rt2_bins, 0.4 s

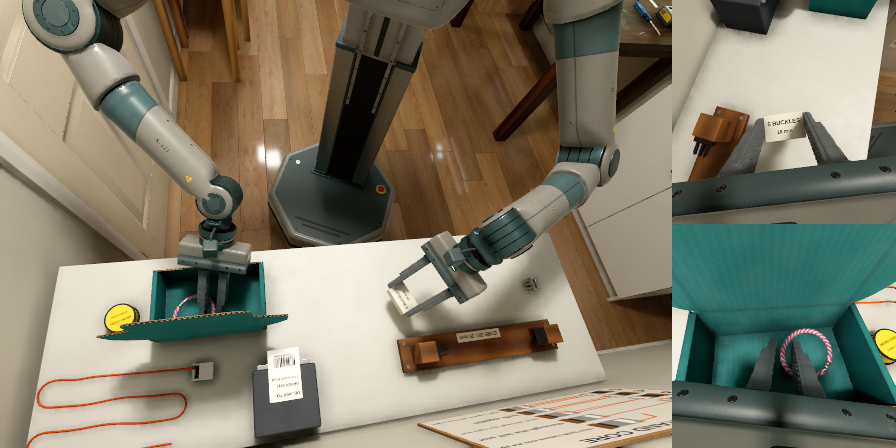R 711 -155 22, 70 11 -71, 16 -99 0, 23. L 563 225 76, 36 -35 -86, -69 -73 0, 59. Base. Camera 780 21 782, -43 2 -90, -27 95 15

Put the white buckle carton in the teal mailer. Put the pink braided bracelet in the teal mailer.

0 120 127 150 128 128 128 210 137 88 126 128 129 134 155 128 128 128
